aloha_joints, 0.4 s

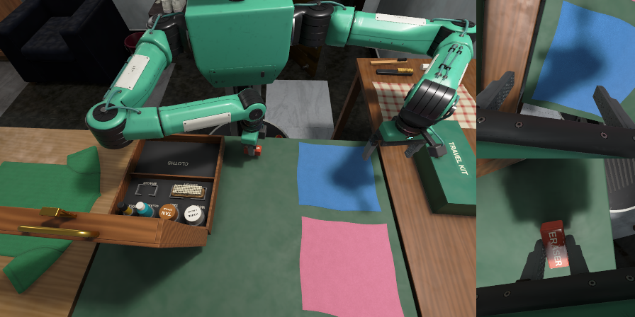R joints 90 16 -97 122 -94 84 31, 384 19 46, 0 0 -100, -97 26 0, 28. L joints 90 70 -80 112 94 -99 41, 512 395 151, -1 0 -100, 0 -100 0, 110. Torso joints 519. Base. Camera 908 -3 767, -56 -3 -83, 3 100 -6
[1.566, 1.229, -1.394, 1.948, 1.637, -1.735, 0.723, 1.00, 1.570, 0.283, -1.696, 2.123, -1.643, 1.461, 0.536, 0.25, 0.519, 0.000, 0.000, 0.000]

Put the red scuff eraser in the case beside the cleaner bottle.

[1.566, 1.229, -1.394, 1.948, 1.637, -1.735, 0.723, 1.00, 1.634, 0.517, -1.629, 2.200, -1.549, 1.512, 0.347, 0.21, 0.519, 0.000, 0.000, 0.000]
